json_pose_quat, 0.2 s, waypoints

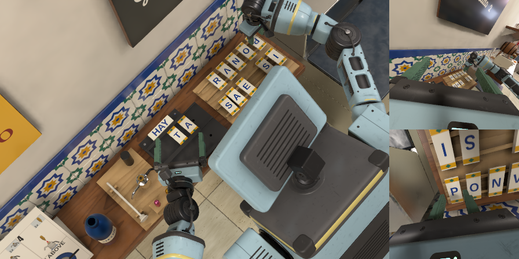R 622 -369 58, -1 0 -100, 0 100 0, 42. L 429 153 405, 72 -68 -12, -68 -73 10, 110. Base. Camera -101 394 1887, 33 -18 -93, -72 -69 -12
{"right": {"position": [0.622, -0.369, 0.058], "rotation": [0.005, 0.000, -1.000, 0.001], "gripper": 0.042}, "left": {"position": [0.429, 0.153, 0.405], "rotation": [0.278, 0.708, -0.241, 0.602], "gripper": 0.110}, "base": [0.000, 0.000, 0.000]}

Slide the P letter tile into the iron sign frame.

{"right": {"position": [0.623, -0.369, 0.045]}}
